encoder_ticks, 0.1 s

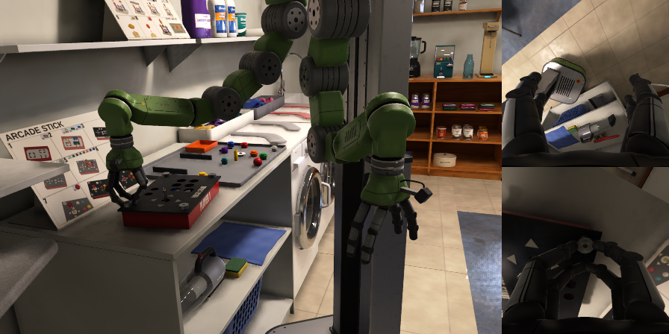R joints -21 37 9 55 135 126 168, 599 -4 71, 0 -1 -100, 98 -22 0, 18, tips 19 -17 146, 18 17 146, -18 5 142, -18 -6 142. L joints 89 -30 31 117 105 165 -141, 86 440 75, 0 0 -100, 92 39 0, 126, tips 18 74 147, 18 -74 147, -18 -74 147, -18 74 147. Torso joints 801. Base. Camera 498 1123 477, -20 -93 -29, -97 23 -5
1814,2465,2152,2676,3585,3482,3964,18,19,-17,146,18,17,146,-18,5,142,-18,-6,142,3061,1705,2406,3379,3242,3924,438,126,18,74,147,18,-74,147,-18,-74,147,-18,74,147,801,0,0,2048

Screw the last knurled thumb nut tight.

1814,2468,2153,2671,3586,3481,3942,4,19,-12,144,18,9,143,-18,1,140,-18,-2,140,3061,1705,2405,3379,3242,3924,439,126,18,74,147,18,-74,147,-18,-74,147,-18,74,147,801,0,0,2048
